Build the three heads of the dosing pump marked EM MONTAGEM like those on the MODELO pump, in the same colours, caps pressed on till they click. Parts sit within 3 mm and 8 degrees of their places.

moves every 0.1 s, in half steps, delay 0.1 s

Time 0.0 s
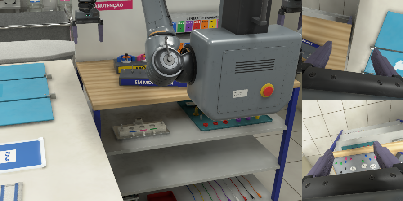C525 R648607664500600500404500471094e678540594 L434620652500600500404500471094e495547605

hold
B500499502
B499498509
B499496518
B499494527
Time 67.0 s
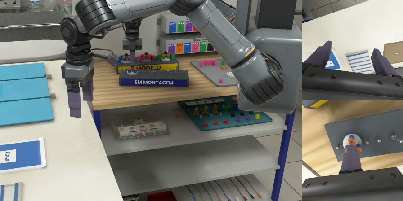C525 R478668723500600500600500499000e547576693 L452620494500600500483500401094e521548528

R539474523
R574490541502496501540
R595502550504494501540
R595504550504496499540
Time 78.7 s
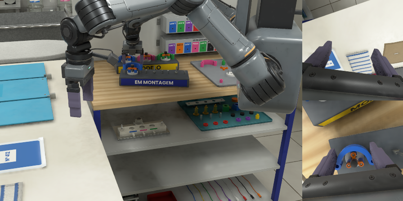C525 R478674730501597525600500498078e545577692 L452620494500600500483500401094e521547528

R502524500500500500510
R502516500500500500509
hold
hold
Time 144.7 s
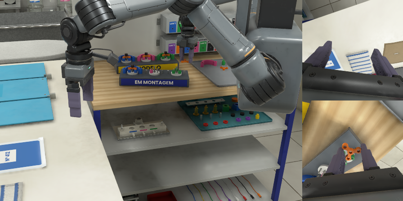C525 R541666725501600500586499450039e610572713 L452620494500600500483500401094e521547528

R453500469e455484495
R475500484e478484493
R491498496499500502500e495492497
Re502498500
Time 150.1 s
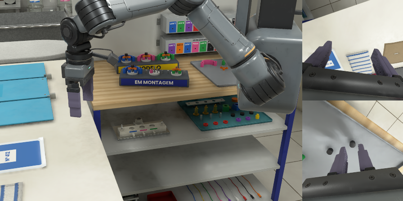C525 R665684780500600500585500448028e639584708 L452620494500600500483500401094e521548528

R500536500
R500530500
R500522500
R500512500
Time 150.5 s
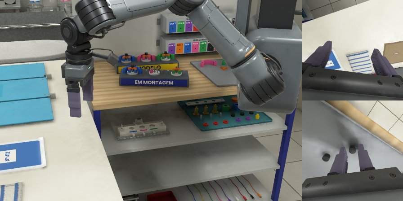C525 R665691780500600500585500448028e640589709 L452620494500600500483500401094e521548528

R500504500
hold
R500500500500500500472
hold
hold
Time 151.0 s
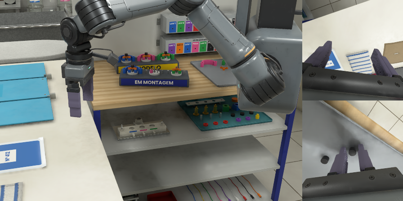C525 R665692780500600500585500448028e640589709 L452620494500600500483500401094e521548528

hold
hold
hold
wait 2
R500482500
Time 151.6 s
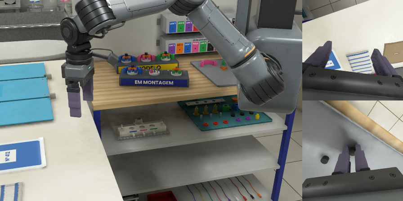C525 R665692780500600500585500448016e640589709 L452620494500600500483500401094e521548528

R496460499
R482440492500498500500
R458432482500496500500
R430450468498492500500
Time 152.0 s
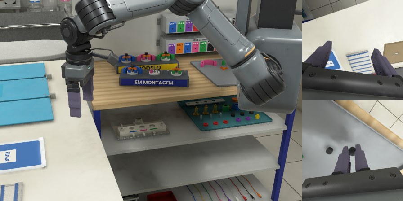C525 R660680778501600501586500449016e639578706 L452620494500600500483500401094e521548528

R409476459499488502500
R400488456499488502500
R400488456500488500500
R400488456500488500500
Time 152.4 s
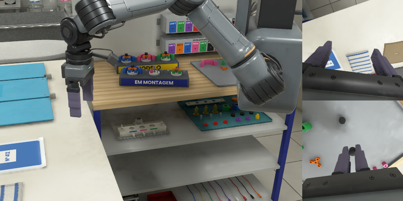C525 R642676770500600500590500456016e638568701 L452620494500600500483500401094e521548528

R400488456498488500500
R400488456498488500500
R400488456498488500500
R400488456499488502500e494486493
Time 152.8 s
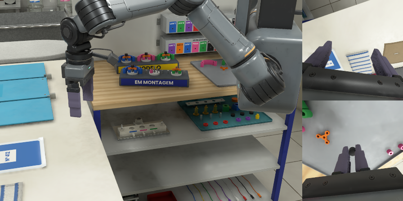C525 R617673759500600500594500466016e635559697 L452620494500600500483500401094e521548528

R402488455500488502500
R402488455500488500500
R400490456498488500500
R400490457498488500500
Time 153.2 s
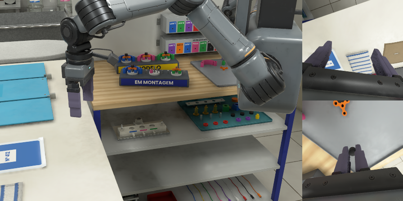C525 R595670749500600500597500475016e632557697 L452620494500600500483500401094e521547528

R402488457500488500500
R400488456500488500500
R400488456500488500500
R400490456500488500500
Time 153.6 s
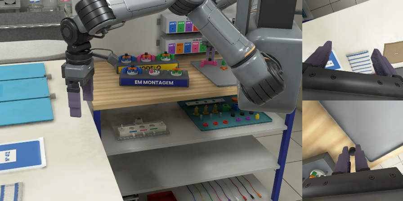C525 R573668739500600500599500484016e625558700 L452620494500600500483500401094e521547528

R400492456498488500500
R400496456498488500500
R400496456500488502500
R400498456500488502500
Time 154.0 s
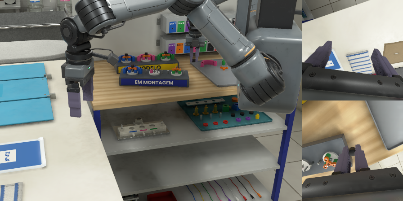C525 R551666729500600500600500493016e613561706 L452620494500600500483500401094e521547528

R405500458500490500500e430512516
R426500467
R451500478498498500500
R477500489499498502500
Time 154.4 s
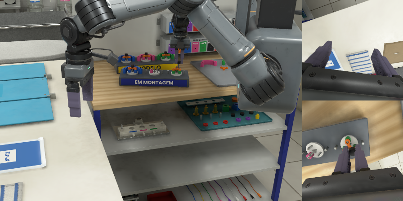C525 R534666722501600500600499498016e600563708 L452620494500600500483500401094e521548528

hold
hold
R500500500
hold
R500510500
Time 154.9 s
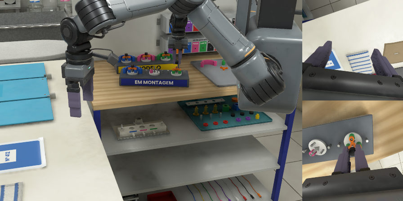C525 R534666722500600500600500498016e600563709 L452620494500600500483500401094e521547528

R502520500
R502520500
R500516500
R498514500
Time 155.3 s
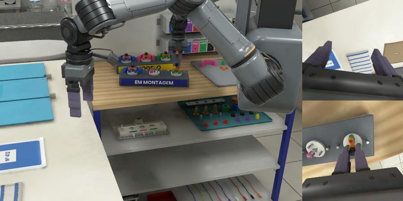C525 R534670722500600500600500498016e599565710 L452620494500600500483500401094e521547528

R500514500500500500510
R500508500500500500508
hold
hold
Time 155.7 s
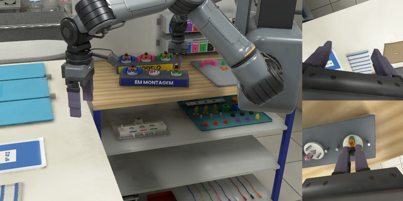C525 R534672722500600500600500498026e599566710 L452620494500600500483500401094e521547528

hold
hold
hold
hold
R500488500
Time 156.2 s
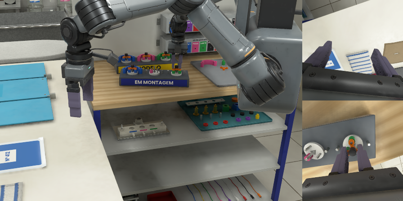C525 R534672722500600500600500498024e599566710 L452620494500600500483500401094e521547528

R500476500
R500480500
R500488500
hold
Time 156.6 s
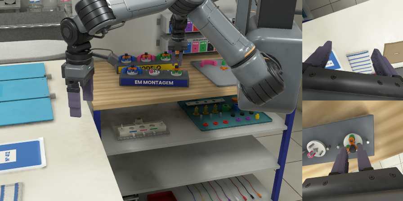C525 R534668722500600500600500498024e600564709 L452620494500600500483500401094e521547528

hold
R500500500500500500476
hold
hold
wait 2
